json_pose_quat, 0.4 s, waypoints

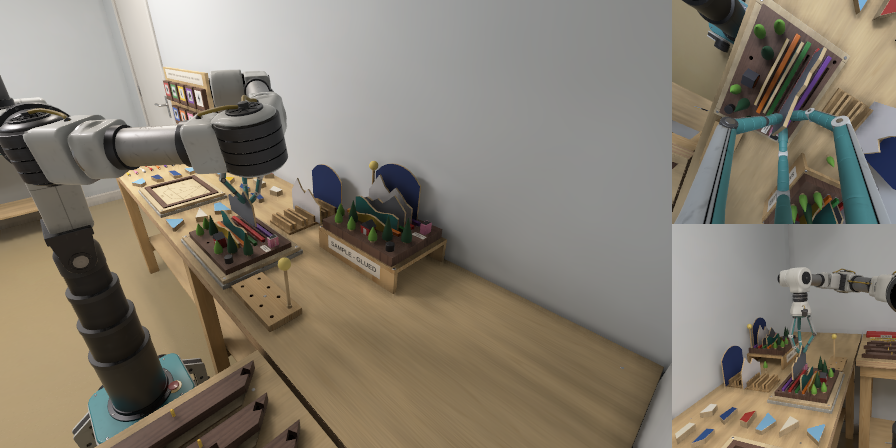R 405 -167 159, 1 0 -100, 100 -2 1, 12, tips 0 -8 199, 13 6 199, -14 6 200. Base. Camera 31 -996 554, 56 67 -48, 76 -65 -2
{"arm": {"position": [0.405, -0.167, 0.159], "rotation": [0.003, 0.713, 0.702, 0.003], "gripper": 0.012, "thumb": [0.000, -0.008, 0.199], "index": [0.013, 0.006, 0.199], "middle": [-0.014, 0.006, 0.200]}, "base": [0.000, 0.000, 0.000]}

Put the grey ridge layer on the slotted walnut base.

{"arm": {"position": [0.399, -0.166, 0.137], "rotation": [0.000, 0.712, 0.702, 0.001], "gripper": 0.000, "thumb": [0.000, 0.002, 0.197], "index": [0.009, -0.002, 0.197], "middle": [-0.009, -0.001, 0.197]}}
